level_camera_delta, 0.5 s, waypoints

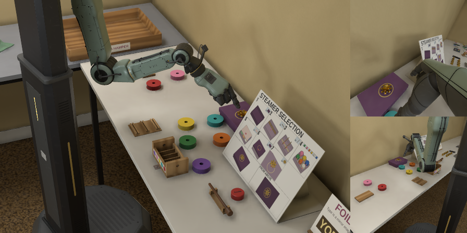R 196 1231 1975, 30 90 30, 71 0 -71, 83, tips 19 -13 147, 19 125 148, 8 53 89, -13 48 80. Base. Camera 1390, 0 55 83, 100 0 0

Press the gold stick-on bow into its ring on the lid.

R489495483506500493501t500499500i500501500m500500500r500500500 B500500500
